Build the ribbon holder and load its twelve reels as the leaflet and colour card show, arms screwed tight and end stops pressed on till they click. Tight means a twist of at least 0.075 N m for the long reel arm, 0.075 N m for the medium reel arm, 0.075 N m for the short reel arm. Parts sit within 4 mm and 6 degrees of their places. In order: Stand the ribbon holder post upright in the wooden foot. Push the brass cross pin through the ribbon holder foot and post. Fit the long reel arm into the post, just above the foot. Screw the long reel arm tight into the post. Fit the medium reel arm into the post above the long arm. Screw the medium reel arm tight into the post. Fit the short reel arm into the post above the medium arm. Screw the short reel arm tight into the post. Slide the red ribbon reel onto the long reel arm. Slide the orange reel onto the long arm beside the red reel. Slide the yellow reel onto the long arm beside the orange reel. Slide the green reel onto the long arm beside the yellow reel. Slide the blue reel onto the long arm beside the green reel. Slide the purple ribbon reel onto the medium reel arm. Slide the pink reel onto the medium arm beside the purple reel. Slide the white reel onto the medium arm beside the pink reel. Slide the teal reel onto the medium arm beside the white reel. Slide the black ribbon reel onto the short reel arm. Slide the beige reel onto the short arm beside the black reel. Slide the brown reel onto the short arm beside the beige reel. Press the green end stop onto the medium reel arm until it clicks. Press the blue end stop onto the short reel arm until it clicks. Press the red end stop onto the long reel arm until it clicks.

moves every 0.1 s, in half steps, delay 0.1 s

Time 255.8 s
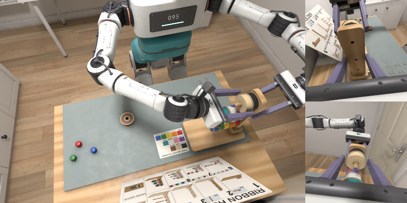C561 R580635322592532525526500403076e458625349 L591653325421557479474500597060e639629413

hold
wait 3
R478502494
R451504488501500502500
R422510485501500506500
R403520487498502516500
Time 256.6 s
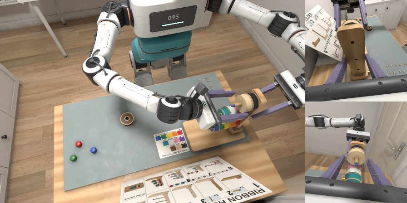C561 R568637320591535524525501403076e450625349 L591653325421557479474500597060e639629413

R391538494496506532500
R387556505495508545500e428448520
R386566514495508554500e440442523
R385568516497508558503e456444523
R383566517495508559500e465446524
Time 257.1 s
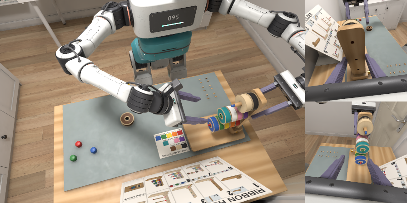C561 R537653322568572515516506401076e431613355 L591653325421557479474500597060e639629413

R381566516495508561500e476452521
R381564516495510561500e484456520
R381564516495510561500e490462517
R381562516495508561500e497468512
R379560517495508561500e503474507
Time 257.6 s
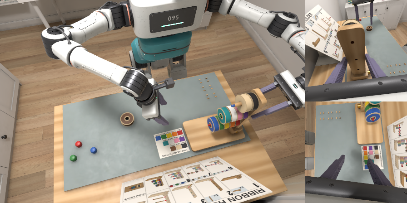C561 R507668327526596508504507400076e426603360 L591653325421557479474500597060e639629413

R379558517494510561500e507478506
R379554517495510559500e512482502
R390548517495508554500
R406540514497506549500
R432528509498504536500
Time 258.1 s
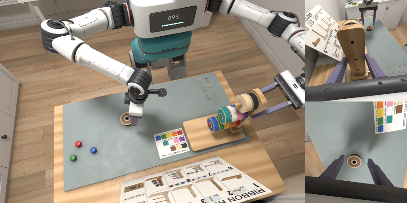C561 R477682331476597503493502400079e427599361 L591653325421557479474500597060e639629413

R457518507499504522500
R478508505498502512500
hold
hold
hold
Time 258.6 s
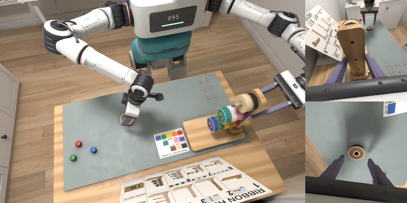C561 R471684332466594503491500400079e428599360 L591653325421557479474500597060e639629413

hold
R500516500
R500532500
R500544500
R500546500501500502500
R500538500
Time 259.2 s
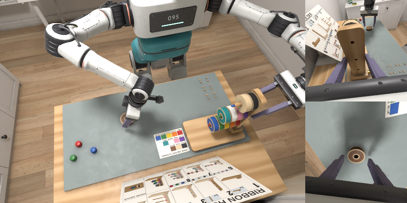C561 R471692332466594503491500400079e430603358 L591653325421557479474500597060e639629413

R500526500
R500514500
R500506500499500498460
R500502500500500500460
R500502500500500500460
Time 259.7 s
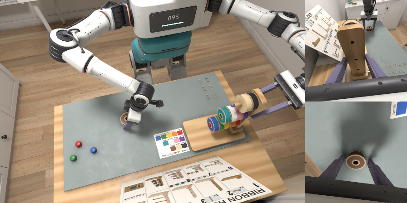C561 R471697332466594503491500400078e430605357 L591653325421557479474500597060e639629413

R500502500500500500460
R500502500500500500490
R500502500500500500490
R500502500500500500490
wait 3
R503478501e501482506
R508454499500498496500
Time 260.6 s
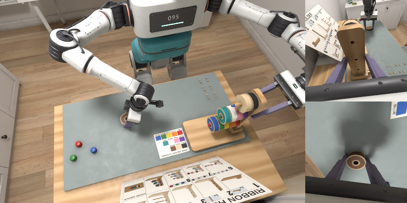C561 R471697332466594504491500400061e430603358 L591653325421557479474500597060e639629413

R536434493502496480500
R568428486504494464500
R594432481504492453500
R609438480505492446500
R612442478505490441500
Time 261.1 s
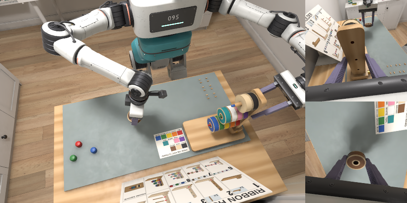C561 R488679329494600504497504400062e426601361 L591653325421557479474500597060e639629413

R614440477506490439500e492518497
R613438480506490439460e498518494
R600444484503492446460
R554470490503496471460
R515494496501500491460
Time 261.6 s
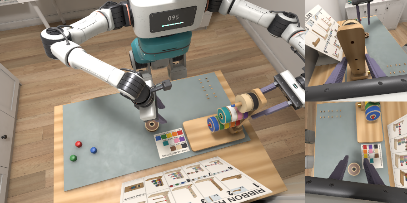C561 R516663324543589511509508401041e425606359 L591653325421557479474500597060e639629413

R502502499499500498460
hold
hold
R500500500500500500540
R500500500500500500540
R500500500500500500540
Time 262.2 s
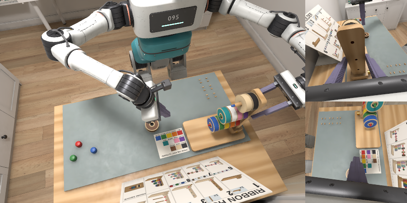C561 R516663324544589511509507401000e425606359 L591653325421557479474500597060e639629413

R500500500500500500540
R500500500500500500540
R500500500500500500540
R500500500500500500540
R500500500500500500526
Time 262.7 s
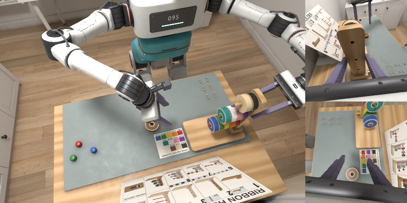C561 R516663324544589511509507401093e425606359 L591653325421557479474500597060e639629413

hold
hold
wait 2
R494510501499502509497
R486522502499504518500
R475536502495506528500
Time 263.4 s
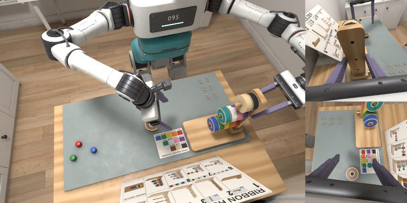C561 R515665324540591510508508401110e427605359 L591653325421557479474500597060e639629413

R467546503495510539483
R460556504494512548500
R454560504493512551493
R457554505494510546500
R465544504496508541500
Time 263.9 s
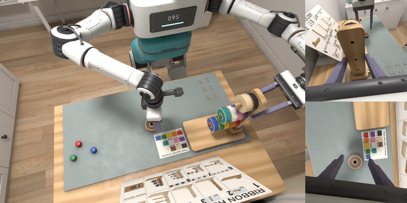C561 R505679325503600503496504400082e439600356 L591653325421557479474500597060e639629413

R476530504497506529500e547490493
R484520503497504519500
hold
R498504501499502503497
R500500500500500500497
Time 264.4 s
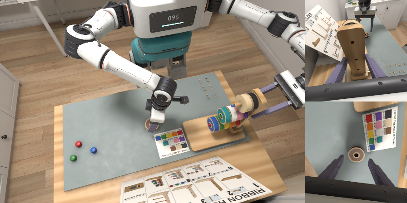C561 R500685326483599501491500400082e446599355 L591653325421557479474500597060e639629413

hold
hold
hold
hold
R500516500
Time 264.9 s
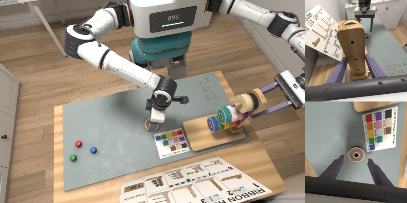C561 R500685326483599501491500400079e446599355 L591653325421557479474500597060e639629413

R500532500
R500544500
R501546502
R500538500
R500526500500502500500
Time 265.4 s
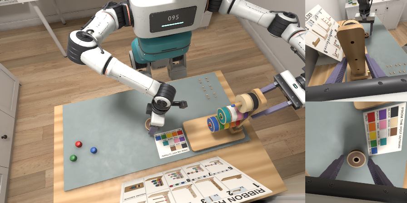C561 R500695326483598502491500400079e447604353 L591653325421557479474500597060e639629413

R500514500
R500506500500500500460
R500502500500500500460
R500502500500500500460
hold
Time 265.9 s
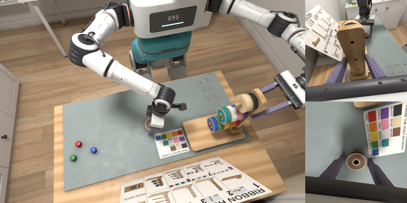C561 R500697326483598502490500400079e447605353 L591653325421557479474500597060e639629413

hold
R500500500500500500460
R500500500500500500490
R500500500500500500490
R500500500500500500490
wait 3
R502478499
R506452499500498496500
R526432495502496480500
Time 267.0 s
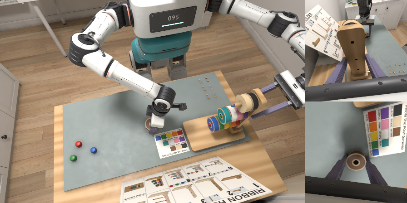C561 R501694325483599502491500400061e446603353 L591653325421557479474500597060e639629413

R549426492504494464500
R564430488506492452500e453498512
R573438488505490446500e452512510
R578440489505490441500e455524506
R578440489507490440500
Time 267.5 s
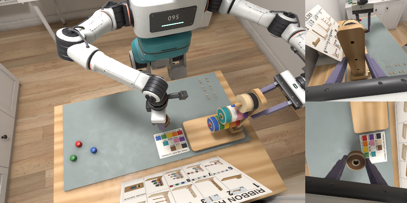C561 R518674323528596506501506400061e435604356 L591653325421557479474500597060e638629413

R577438487505492441500
R575436487505492441500
R573432488505490439500
R571432489505490439500
R571432489505490441500
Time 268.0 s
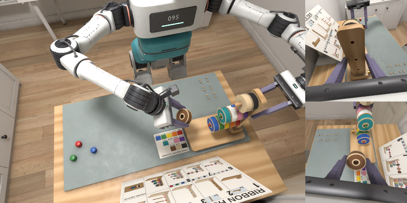C561 R537658320569571514513507401061e430617355 L591653325421557479474500597060e639629413

R569430488505492441500
R567432489506492443500
R561436491505492446500
R557448495505494455500
R549462498504496468500
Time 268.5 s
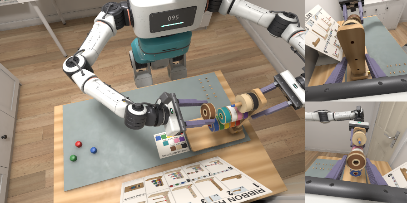C561 R556639317594523524524502403061e438633352 L591653325421557479474500597060e639629413

R545478505501498482500e534512492
R538490508
R522496506
hold
hold
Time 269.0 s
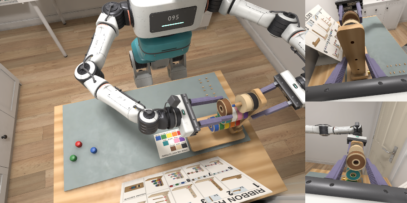C561 R564635318596515525525500403061e443634350 L591653325421557479474500597060e638629413

hold
R512502503500498500500
R523502508
R527502508
R525500509
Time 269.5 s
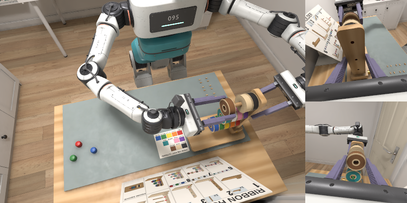C561 R567636319595515526526500403061e446635350 L591653325421557479474500597060e639629413

R527500508
R527500508
R525498507
R522498506
R515500504
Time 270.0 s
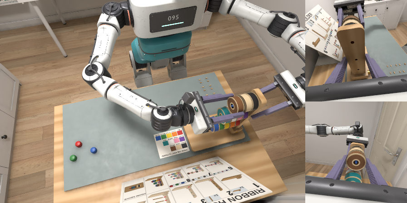C561 R575636321595515526526500403061e451634349 L591653325421557479474500597060e639629413

R507500501500500500515
hold
hold
R502500499
hold
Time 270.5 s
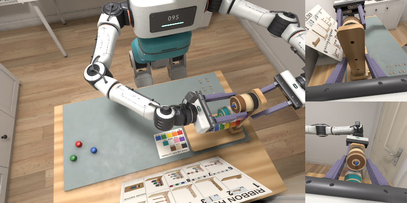C561 R575636321595515526526500403076e452634349 L591653325421557479474500597060e639629413

hold
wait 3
R476500495
R450504489498498501497
R420512482492494508500
R400524480487490514500
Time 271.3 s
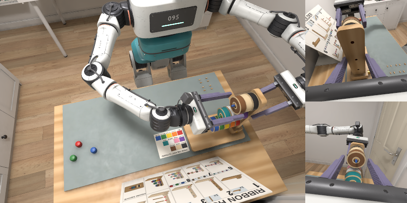C561 R568636319595516526527499404076e446634350 L591653325421557479474500597060e639629413

R386534477480486519500
R379542478474482526495e464468507
R378546478471480530500e473458503
R376544479471478530497
R375546477471478530500
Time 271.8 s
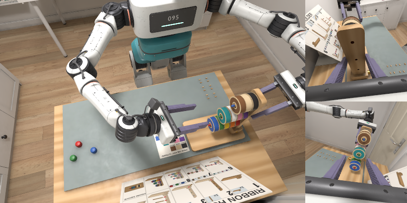C561 R536646313585542533542486410065e436627352 L591653325421557479474500597060e639629413

R374546475471480530497
R376546475470480530500
R374544475470478532497
R374544475472478531500
R373544474471480530496
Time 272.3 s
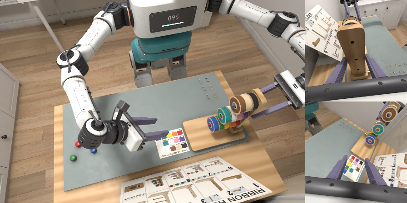C561 R499660306560574531565478427059e430622354 L591653325421557479474500597060e639629413

R373542472470480530500
R373542472470480530497e469478513
R375540471471480530500
R374540469471480530497
R374540469471480530500
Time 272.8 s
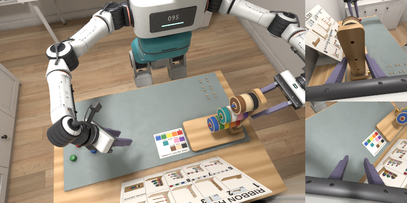C561 R468670299536592518581479445049e421618359 L591653325421557479474500597060e638629413

R374538469471480530497
R374536469471480530500
R376536468471482530497
R381534470471482530500
R391530473474484526500
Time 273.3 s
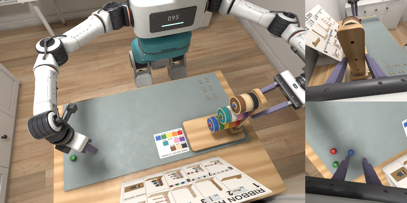C561 R433680291508600496593491465043e408620367 L591653325421557479474500597060e639629413

R417522479480488519500
R446514486488492512500
R475506493494496507500
R492502497
hold
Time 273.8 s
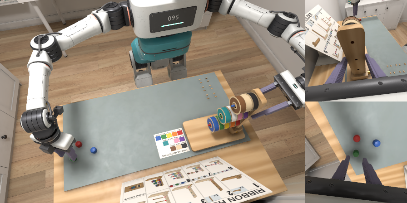C561 R417684287496599483597500474043e404622371 L591653325421557479474500597060e639629413

hold
R501516502
R501530502
R501544502
R501546502e498508501
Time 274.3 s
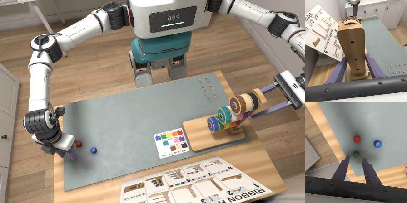C561 R417689287496599483597500474043e403624372 L591653325421557479474500597060e638629413

R501538502e500502500
R500524500e499502503
R500512500e498508501
R500506500500500500460e500502500
R500504500500500500460
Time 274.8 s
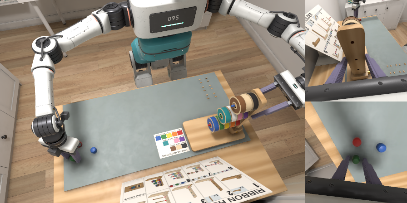C561 R417696288496599484597500474043e403624372 L591653325421557479474500597060e639629413

R500502500500500500460
hold
R500500500500500500460
R500500500
hold
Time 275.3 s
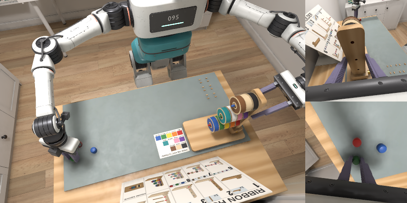C561 R417697288496599483597500474025e403624372 L591653325421557479474500597060e639629413

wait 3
R503476501
R512452503503502497500
R549442512512508488500
R587448521522514480500
R616458527528520473500
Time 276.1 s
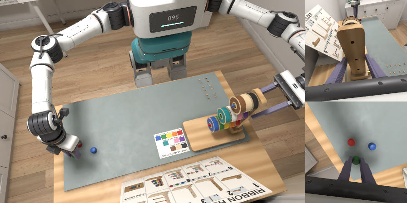C561 R427686290503600492595494468025e407621368 L591653325421557479474500597060e639629413

R629470532532522469500
R632476533533522466500
R633474532533522466500
R633472530533522466500
R633470530533522466500e544504475
